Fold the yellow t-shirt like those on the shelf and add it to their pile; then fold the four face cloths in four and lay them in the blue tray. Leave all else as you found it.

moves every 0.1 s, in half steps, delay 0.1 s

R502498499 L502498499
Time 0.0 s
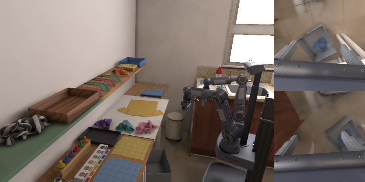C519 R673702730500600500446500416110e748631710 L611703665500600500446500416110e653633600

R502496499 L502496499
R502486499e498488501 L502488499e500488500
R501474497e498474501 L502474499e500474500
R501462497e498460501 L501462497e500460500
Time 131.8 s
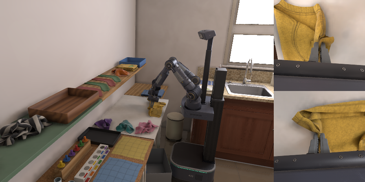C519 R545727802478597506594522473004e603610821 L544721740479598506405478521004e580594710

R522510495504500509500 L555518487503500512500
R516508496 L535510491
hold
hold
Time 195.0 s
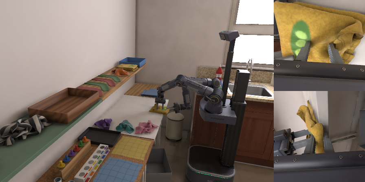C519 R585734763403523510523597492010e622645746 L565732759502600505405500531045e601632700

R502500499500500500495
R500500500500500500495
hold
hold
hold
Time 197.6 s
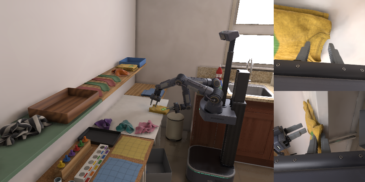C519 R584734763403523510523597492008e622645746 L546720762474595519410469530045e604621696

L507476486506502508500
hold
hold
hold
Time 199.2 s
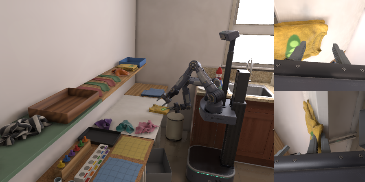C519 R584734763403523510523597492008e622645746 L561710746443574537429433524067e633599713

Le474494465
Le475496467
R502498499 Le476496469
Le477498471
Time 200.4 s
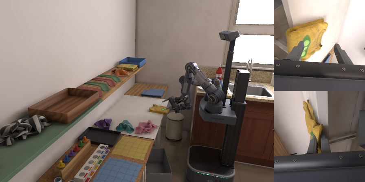C519 R585734763403523510523597492008e622645746 L577712736428549548453413518075e622607711

L568524471516510532500e449622548
L570522470514510533500e436638523
L550532479513506525500e441632504
L514554496508502514500e461610501
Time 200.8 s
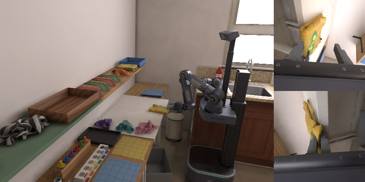C519 R585734763403523510523597492008e622645746 L591717730422528557474404511075e611632717

L487572514
L478576520
L482560514
L492530506
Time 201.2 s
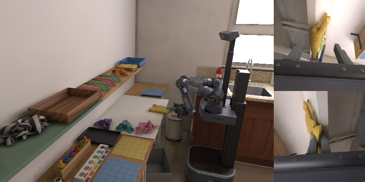C519 R585734763403523510523597492008e622645746 L588732733422523558478403508075e609648718

hold
hold
hold
L485498511
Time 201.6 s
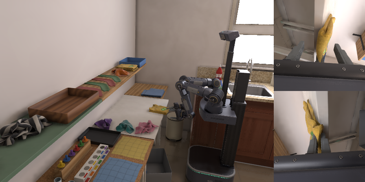C519 R585734763403523510523597492008e622645746 L588733733422523558477403508075e608648718

L471500523
L462500529
L464500528
L463498526
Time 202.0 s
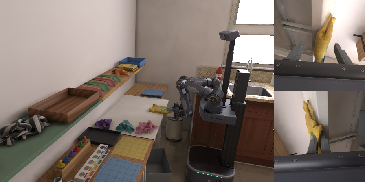C519 R585734763403523510523597492008e622645746 L581734738422523558478403508075e609645718

L467500525
L480500515
hold
hold
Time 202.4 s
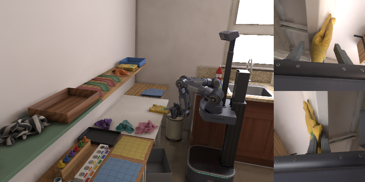C519 R585734763403523510523597492008e622645746 L576734742422523558477403508075e609644718

hold
L501498502500500500462
hold
hold
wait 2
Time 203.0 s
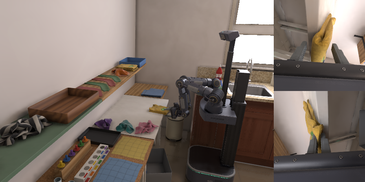C519 R585734763403523510523597492008e622645746 L576734742422523558477403508048e609644718

hold
L502498499500500500490
L502498499500500500490
L502498499500500500490
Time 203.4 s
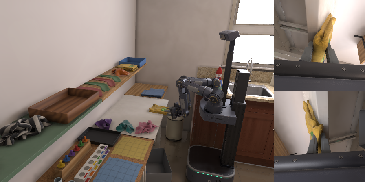C519 R585734763403523510523597492008e622645746 L576734742422523558477403509027e609643718

L502500499500500500490
L502500499500500500491
L502498499500500500491
L502498499500500500491
hold
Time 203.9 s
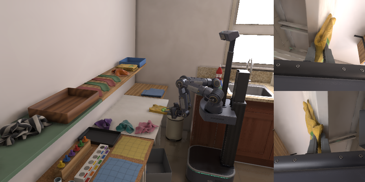C519 R585734763403523510523597492008e622645746 L576734742422524558477403509017e609643718

hold
L502498499500500500495
L502498499500500500495
L500498500500500500495
hold
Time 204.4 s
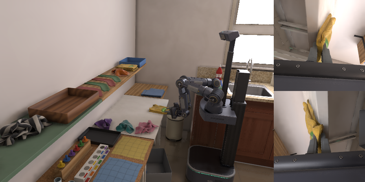C519 R585734763403523510523597492008e622645746 L576734742422524558477403509008e609643718

hold
L502500499
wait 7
R502496499 L502496499
R502484499e499486507 L502484499e497486497
R502468499e499470507 L502468499e497470497
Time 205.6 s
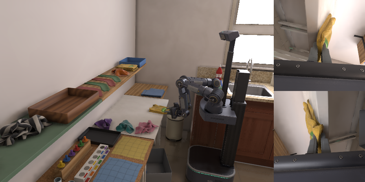C519 R585733763403524510523597492008e622644746 L576733742422524558477403509007e609642718

R500452500e500454504 L502452499e499456498
R502444499e502446499 L502444499e501446497
R503444501e502446499 L500444500e501448497
R503450501e500452500 L503450501e500454500
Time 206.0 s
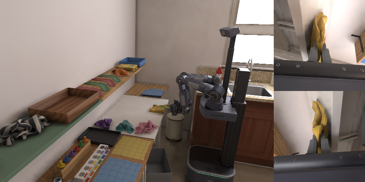C519 R585721763403524510523597492008e623633746 L576721742422524558477403509007e609632718

R500456500e499458503 L503456501e500458500
R500456500e498458501 L502456499e500458500
R502462499e498464501 L502462499e498466501
R502472499e498476501 L502472499e498476501
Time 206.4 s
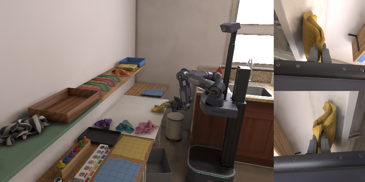C519 R585714763403524510523597492008e622625746 L576713742422524558477403509007e609623718

hold
hold
hold
hold
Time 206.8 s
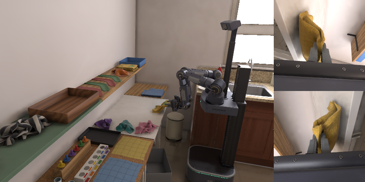C519 R584712763403524510523597492008e622624746 L576712742422524558477403509007e609622718

hold
hold
R482470508 L483470507
R462440514498498501500 L464444513501498502500
R451424519 L455428517
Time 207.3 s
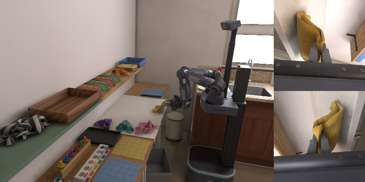C519 R581707765403523509523597491008e623617747 L572707743422523558477403508007e609616717

R451426517500496500500 L455428517498496501500
R451426517500496500500 L452426516
R455426517 L457426516500496500500
R469420513501498502500 L470418511501496502500
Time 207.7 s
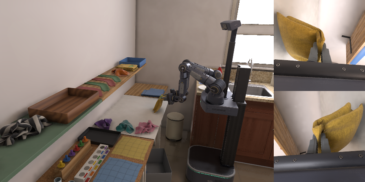C519 R570692768403524507523597491008e628601751 L563692747420523556477403508007e613600713

R482410508502496504500 L483410507502498504500
R489406505 L491404504502498504500
R489402505500498504500 L493404505502498504500
R489402505502498504500 L493404505502496504500
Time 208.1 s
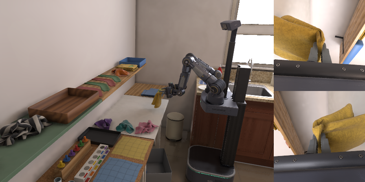C519 R567674770402522505521597493008e637585753 L560674748419521554479402507007e620584707

R490404507502498504500 L492404506502496504500
R490404507502498504500 L492402506502498504500
R492404506500498504500 L491404504502498504500e541442452
R491406504502498504500 L493406503502498504500
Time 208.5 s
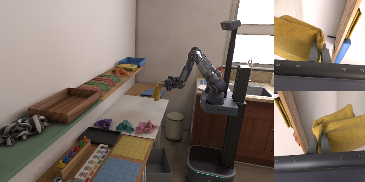C519 R564654771402519504519598494008e650571757 L558654749417519553481402506007e630571698

R489406505502498504500 L493406505502498504500
R489404505502496504500 L492404506502498504500
R492402506500496504500 L493402505502498504500
R497402503500498504500 L498402501502498504500
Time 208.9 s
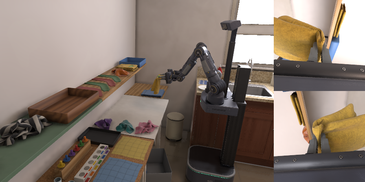C519 R562633773401517501517598495008e663561762 L556633750416517552483402505007e639562689

R503402501502498504500 L503400501502496506500
R504402498502498506500 L506400498
R504398500 L506400499501498506500
R504400500500498504500 L506400499501498506500
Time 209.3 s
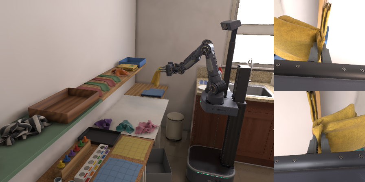C519 R562613773401514501514599496008e678554767 L556613750415513551487401504007e650555680

R504400500501498506500 L508402499
R504404500502498506500 L508402499502498504500
R506402498502498504500 L506402499502498506500
R506400498502498504500 L506402499502496506500
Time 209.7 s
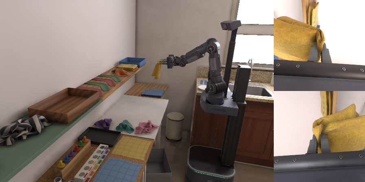C519 R563593773401511499511599497007e690552772 L557593750414511549489401503007e659552674

R506398499501498506500 L508400499
R506400499501498506500 L508398499502498504500
R506400499502498506500 L506398499501498506500e545496509
R504398500502498504500 L506402498501496506500e553500532
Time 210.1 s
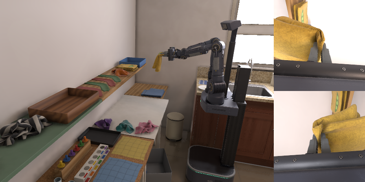C519 R564573773400508498508600498007e698551776 L558573750413508548492400502007e668551674

R504408498500498504500 L506410499
R504440500 L507438501502498504500
R504476500 L506470499
hold
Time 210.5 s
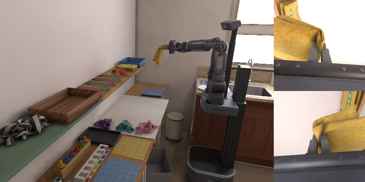C519 R564563773400507497507600497007e700551777 L559563751412507547494400502007e678552683

hold
hold
hold
R503498497 L503498497
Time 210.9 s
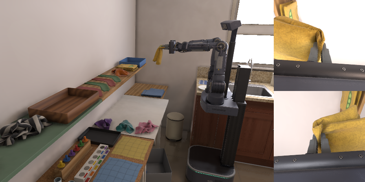C519 R564563773400507497507600498007e700551777 L559563750412506547494400502007e678552683

R503498497 L503498497
hold
hold
hold
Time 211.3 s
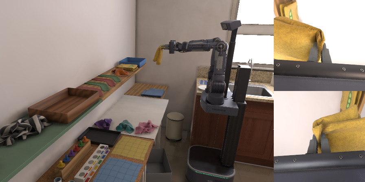C519 R564563773400507497507600498007e701551777 L559563750412506547494400502007e678552683

hold
hold
hold
hold
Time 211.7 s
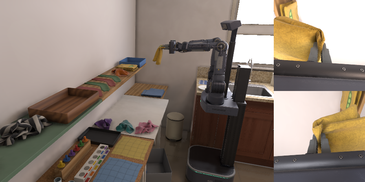C519 R564563773400507497507600498007e701551777 L559563750412507547494400502007e678552683

hold
hold
hold
hold
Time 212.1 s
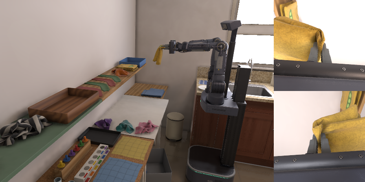C519 R564563773400507497507600498007e701551777 L559563750412507547494400502007e678552683

hold
hold
hold
hold
B501500500
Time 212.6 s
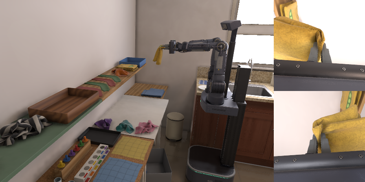C519 R564563773400507497507600498007e701551777 L559563750412506547494400502007e678552683

B510499500
B524498500
B538497500
B541497500
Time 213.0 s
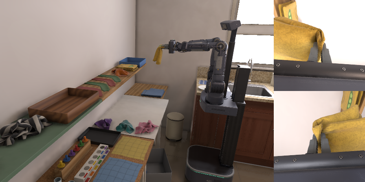C519 R557562776400506497506600498007e693551780 L552562753412506547494400502007e671552686

R496502500 L496500500 B535497500
B518498500
hold
B499500500
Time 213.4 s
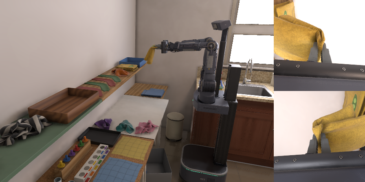C519 R546564780400507497507600497007e685551783 L541563757412507547493400502007e663552689

B501500500
R494504501502500499500 B503500500
B505500500
B506500500
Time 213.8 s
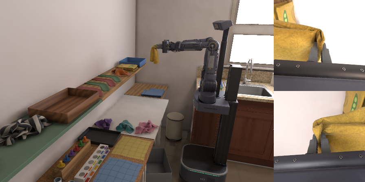C519 R546563780400507497507600498007e683551784 L542563757412507547493400502007e661552690

B507499500
B508499500
B508499500
R502498499 B509499499
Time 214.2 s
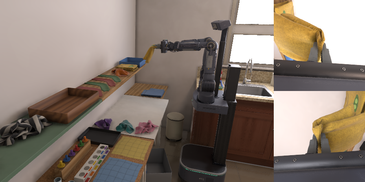C519 R544563781400507497507600498007e680551785 L539563758412507547494400502007e658552691

B510499499
B510499500
B511499500
B511499500
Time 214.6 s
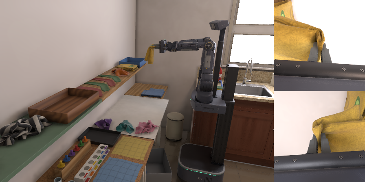C519 R540563783400507497507600498007e677551787 L535563760412507547493400502007e655552693

B512499500
B511499500
B511499500
B511499500
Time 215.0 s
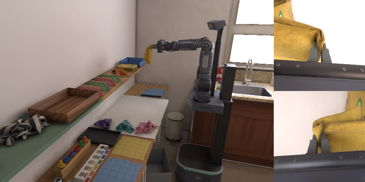C519 R536563784400507497507600498007e673551788 L531563762412507547494400502007e650552694

B511499500
B510500500
B510500500
B510499500
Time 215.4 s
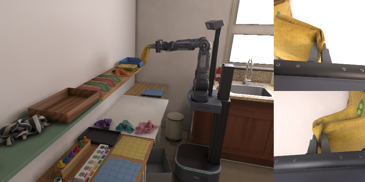C519 R532563786400507497507600498007e668551790 L527563763412507547494400502007e646552696

B510499500
B509499500
B508499500
B506499500
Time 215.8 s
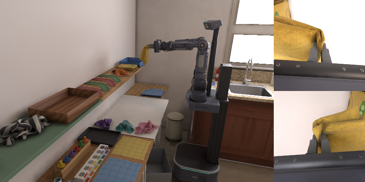C519 R528563787400507497507600498007e665551791 L523563764412507547493400502007e643552697

B505500500
B505500500
B504500500
B503500500
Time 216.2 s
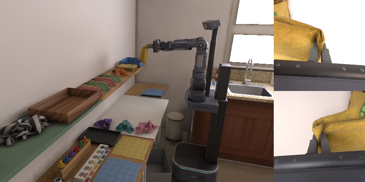C519 R527563788400507497507600498007e663551792 L522563765412506547494400502007e641552698

hold
hold
B501500500
B502499500
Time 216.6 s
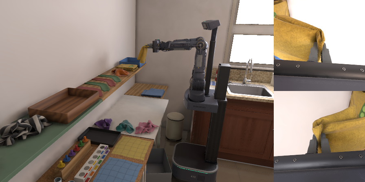C519 R526563788400507497507600498007e663551792 L521563765412506547494400502007e640552698

B503499500
B503500500
B504500500
B505500500
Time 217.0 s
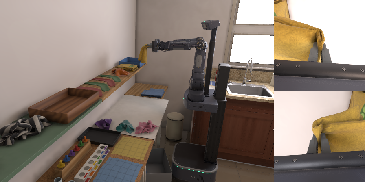C519 R525563789400507497507600498007e661551793 L520563766412506547494400502007e639552699

B505499500
B505500500
B505499500
B505500500
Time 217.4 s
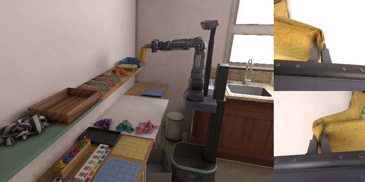C519 R523563790400507497507600498007e660551793 L518563767412507547494400502007e637552699

B505499500
B504500500
B503500500
B502500500
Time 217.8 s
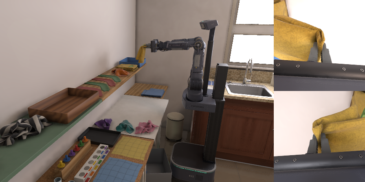C519 R521563790400507497507600498007e658551794 L516563767412507547493400502007e636552700

hold
hold
hold
hold
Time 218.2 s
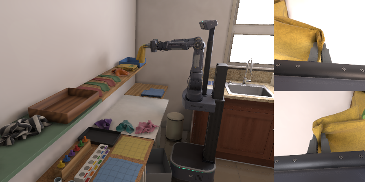C519 R521563790400507497507600498007e658551794 L516563767412506547494400502007e635552700

hold
hold
hold
hold
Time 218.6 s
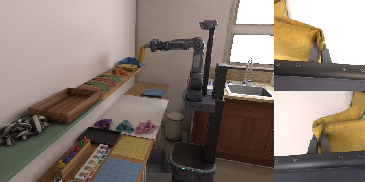C519 R521563790400507497507600498007e658551794 L516563767412507547494400502007e635552700

hold
hold
hold
hold
